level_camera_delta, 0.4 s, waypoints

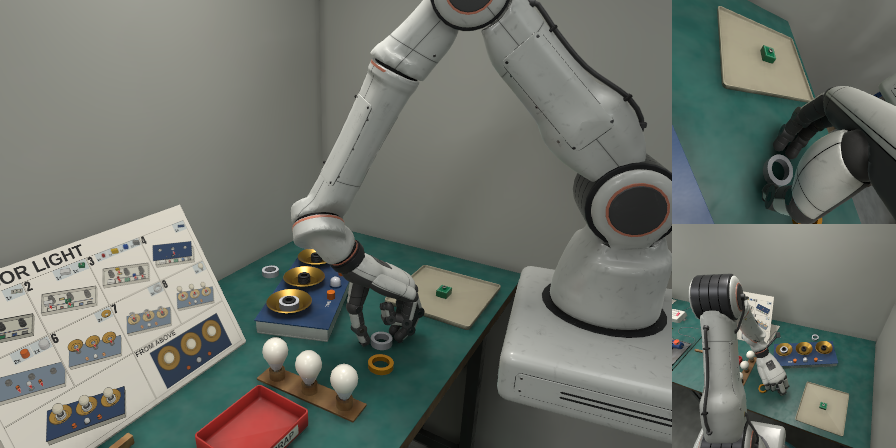R 82 572 838, -1 100 -2, 94 2 34, 48, tips 21 32 176, 33 101 178, 9 101 178, -14 58 89, -31 56 80. Base. Camera 594, 0 37 93, 100 1 0

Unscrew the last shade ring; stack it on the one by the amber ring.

R476458509500521500497t500501500i500500500m500499500r500499505l501499505 B500501500
